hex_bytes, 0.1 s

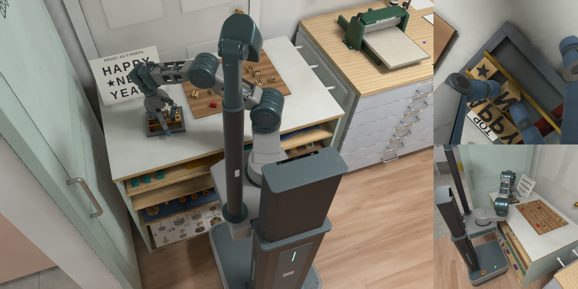R -277 1168 1087, 22 97 4, -96 22 -17, 23, tips 0 -22 157, 97 0 156, 0 21 157, -109 0 150. Base. Camera 1206, -4 78 62, 100 5 0

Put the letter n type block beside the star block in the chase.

8007AA81383B7FA804D6E8008008008158007F28008118017F48007FD800800800
